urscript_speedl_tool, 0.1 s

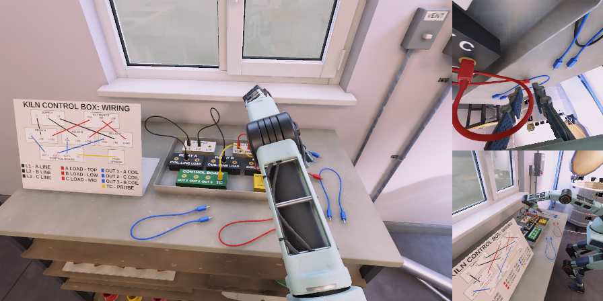R 280 526 588, 64 66 -38, 51 0 86, 26. Base. Camera 589, 0 63 77, 100 0 0

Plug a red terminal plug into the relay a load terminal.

speedl(in_tool([-0.022, -0.006, 0.033, -0.11, 0.12, -0.14]), a=5)
rq_move(207)
set_base([0.000, 0.000, 0.00])
